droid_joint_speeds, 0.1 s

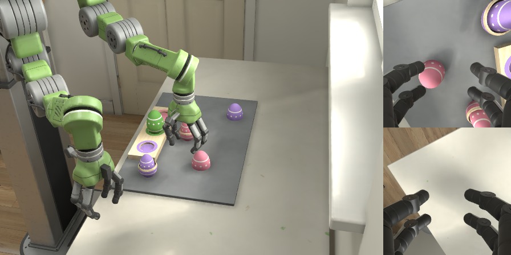R joints 45 -19 86 48 64 -152 -48, 370 -487 156, 0 0 -100, 39 92 0, 45, tips 19 -30 146, 18 30 146, -18 31 146, -18 -31 147. L joints -39 21 57 22 43 -123 64, 495 -146 107, -1 0 -100, -95 32 1, 58, tips 19 37 147, 18 -37 147, -18 -37 147, -18 37 147. Torso joints 681. Base. Camera 800 -1234 946, -21 79 -57, 97 23 -3

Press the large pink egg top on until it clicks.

[0.01, -0.01, 0.00, 0.01, 0.00, 0.00, -0.01, 0.64, 0.000, 0.000, 0.000, 0.000, 0.000, 0.000, 0.000, 0.000, 0.000, 0.000, 0.000, 0.000, 0.17, 0.36, -0.51, -0.08, -0.17, 0.32, -0.32, 0.54, 0.000, 0.000, 0.000, 0.000, 0.000, 0.000, 0.000, 0.000, 0.000, 0.000, 0.000, 0.000, 0.000, 0.000, 0.000, 0.00]
